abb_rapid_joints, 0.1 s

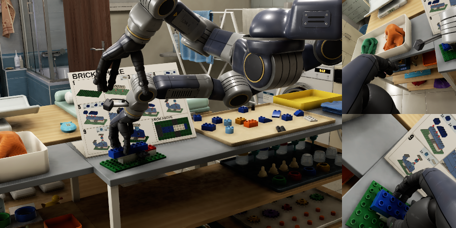R joints -32 68 -45 36 6 -83 74, 588 160 52, 0 0 -100, 96 -29 0, 29, tips 14 25 124, 24 68 125, 6 68 125, -10 43 56, -22 42 51. L joints -24 101 60 115 -74 -112 -83, 400 334 291, 0 0 -100, -100 0 0, 96, tips 15 12 123, 21 -106 124, 4 -106 125, -13 -107 122, -28 -104 102. Torso joints 579. Base. Camera -277 1101 487, 56 -79 -25, -82 -57 -3
T_ROB_R: MoveAbsJ [-31.6,67.6,-45.3,36.1,5.9,-83.2,74.0], vmax, fine, tool0;
T_ROB_R: g_MoveTo 28.7;
T_ROB_R: Set_thumb [14.3,24.6,124.1];
T_ROB_R: Set_index [23.8,68.3,125.1];
T_ROB_R: Set_middle [6.4,68.3,124.7];
T_ROB_R: Set_ring [-9.9,43.4,55.7];
T_ROB_R: Set_little [-21.6,41.7,50.9];
T_ROB_L: MoveAbsJ [-24.5,101.0,59.7,115.1,-74.3,-111.9,-82.9], vmax, fine, tool0;
T_ROB_L: g_MoveTo 96.0;
T_ROB_L: Set_thumb [15.1,12.0,123.1];
T_ROB_L: Set_index [21.1,-105.7,124.2];
T_ROB_L: Set_middle [4.0,-106.2,125.3];
T_ROB_L: Set_ring [-12.5,-106.9,121.5];
T_ROB_L: Set_little [-28.1,-104.4,102.2];
Set_torso [579.4];
Set_base [0.0,0.0,0.0];

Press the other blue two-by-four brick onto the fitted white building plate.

T_ROB_R: MoveAbsJ [-31.5,67.7,-45.3,36.3,6.0,-83.5,73.8], vmax, fine, tool0;
T_ROB_R: g_MoveTo 33.9;
T_ROB_R: Set_thumb [14.3,21.2,124.1];
T_ROB_R: Set_index [23.7,71.8,125.1];
T_ROB_R: Set_middle [6.4,71.8,124.7];
T_ROB_R: Set_ring [-10.0,43.7,55.4];
T_ROB_R: Set_little [-21.2,41.6,51.5];
T_ROB_L: MoveAbsJ [-24.5,101.0,59.6,115.1,-74.4,-112.0,-83.0], vmax, fine, tool0;
Set_base [-0.2,0.0,0.0];
